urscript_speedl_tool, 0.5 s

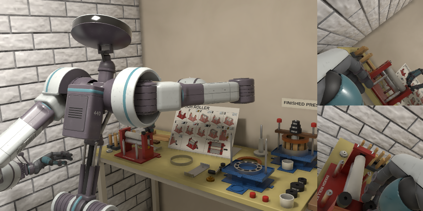R -76 494 1723, 0 100 0, -59 0 81, 13, tips 18 42 153, 34 73 154, 10 78 155. L -521 592 1545, 100 4 -6, -6 3 -100, 60, tips 21 -18 153, 30 -98 155, 6 -98 154. Base. Camera 675, -1 20 98, 100 5 0

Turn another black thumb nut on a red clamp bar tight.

speedl(in_tool([0.000, 0.000, 0.000, 0.01, 0.00, 0.74]), a=5) # right
rq_move(255) # right
set_thumb([0.003, 0.004, -0.003]) # right
set_index([0.000, 0.000, 0.000]) # right
set_middle([-0.001, -0.002, -0.001]) # right
speedl(in_tool([0.000, 0.000, 0.000, 0.00, 0.00, 0.00]), a=5) # left
rq_move(127) # left
set_thumb([0.000, 0.000, 0.000]) # left
set_index([0.000, 0.000, 0.000]) # left
set_middle([0.000, 0.000, 0.000]) # left
set_base([0.000, 0.000, 0.000])
